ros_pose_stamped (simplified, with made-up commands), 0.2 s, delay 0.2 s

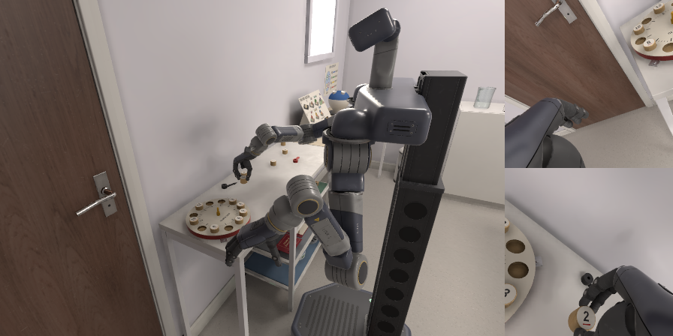R 529 -46 890, -1 0 -100, 99 -11 -1, 24, tips 14 25 124, 24 64 125, 6 64 125, -10 43 56, -22 42 51. L 252 426 930, 0 0 -100, -98 -20 0, 96, tips 15 12 123, 21 -106 124, 4 -106 125, -13 -107 122, -28 -104 102. Base. Camera 15 900 1430, 40 -81 -42, -90 -43 -4
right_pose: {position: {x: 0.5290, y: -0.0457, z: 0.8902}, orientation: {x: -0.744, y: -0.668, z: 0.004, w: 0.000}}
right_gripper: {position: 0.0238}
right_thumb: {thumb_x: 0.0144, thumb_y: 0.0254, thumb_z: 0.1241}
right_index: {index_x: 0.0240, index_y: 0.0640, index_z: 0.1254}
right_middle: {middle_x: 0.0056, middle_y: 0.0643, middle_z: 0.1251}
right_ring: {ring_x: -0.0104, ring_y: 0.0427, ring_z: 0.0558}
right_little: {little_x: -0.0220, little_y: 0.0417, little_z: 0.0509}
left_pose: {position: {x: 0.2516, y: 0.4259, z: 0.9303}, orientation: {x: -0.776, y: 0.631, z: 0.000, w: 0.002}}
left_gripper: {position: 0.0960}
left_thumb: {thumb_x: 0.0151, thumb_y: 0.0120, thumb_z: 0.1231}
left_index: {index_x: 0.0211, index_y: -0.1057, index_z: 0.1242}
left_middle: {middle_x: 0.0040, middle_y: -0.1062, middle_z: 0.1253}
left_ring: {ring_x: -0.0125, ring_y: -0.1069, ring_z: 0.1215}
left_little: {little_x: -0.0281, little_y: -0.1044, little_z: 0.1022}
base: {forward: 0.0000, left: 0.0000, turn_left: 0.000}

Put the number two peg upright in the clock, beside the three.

right_pose: {position: {x: 0.5673, y: 0.0441, z: 0.8828}, orientation: {x: -0.832, y: -0.554, z: -0.001, w: -0.001}}
right_gripper: {position: 0.0086}
right_thumb: {thumb_x: 0.0179, thumb_y: 0.0529, thumb_z: 0.1146}
right_index: {index_x: 0.0212, index_y: 0.0490, index_z: 0.1199}
right_middle: {middle_x: 0.0057, middle_y: 0.0517, middle_z: 0.1195}
right_ring: {ring_x: -0.0106, ring_y: 0.0424, ring_z: 0.0558}
right_little: {little_x: -0.0213, little_y: 0.0409, little_z: 0.0512}
left_pose: {position: {x: 0.2515, y: 0.4262, z: 0.9304}, orientation: {x: -0.775, y: 0.631, z: 0.000, w: 0.002}}
base: {forward: -0.0001, left: -0.0001, turn_left: 0.000}
